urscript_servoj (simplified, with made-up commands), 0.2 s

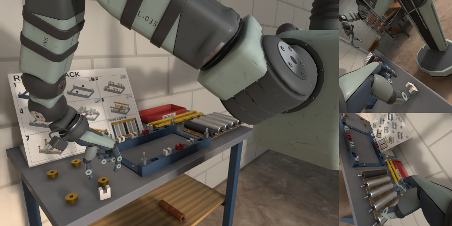R joints 155 91 50 126 75 -7 -75, 400 -339 185, -1 1 -100, 91 42 0, 59, tips 13 4 104, 18 76 105, 3 75 105, -10 76 102. L joints 140 38 -9 106 -9 -50 -125, 385 300 73, -1 -1 -100, 22 98 -1, 31, tips 13 -9 105, 13 -69 105, 5 -36 62, -8 -34 55. Torso joints 713. Base. Camera -71 536 375, 68 -67 -29, -70 -71 2
right: servoj([2.7117, 1.5888, 0.8728, 2.1989, 1.3034, -0.1178, -1.3052])
right: rq_move(67)
right: set_thumb([0.013, 0.004, 0.104])
right: set_index([0.018, 0.076, 0.105])
right: set_middle([0.003, 0.075, 0.105])
right: set_ring([-0.010, 0.076, 0.102])
left: servoj([2.4469, 0.6670, -0.1624, 1.8534, -0.1592, -0.8787, -2.1853])
left: rq_move(158)
left: set_thumb([0.013, -0.009, 0.105])
left: set_index([0.013, -0.069, 0.105])
left: set_middle([0.005, -0.036, 0.062])
left: set_ring([-0.008, -0.034, 0.055])
set_torso([0.713])
set_base([0.000, 0.000, 0.0000])

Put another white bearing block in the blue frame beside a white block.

right: servoj([2.7132, 1.5915, 0.8745, 2.2010, 1.3068, -0.1180, -1.3053])
right: rq_move(66)
right: set_thumb([0.013, 0.003, 0.104])
right: set_middle([0.003, 0.076, 0.105])
left: servoj([2.3617, 0.6707, -0.1481, 1.8256, -0.1766, -0.8400, -2.2122])
left: set_thumb([0.013, -0.010, 0.105])
left: set_index([0.012, -0.069, 0.105])
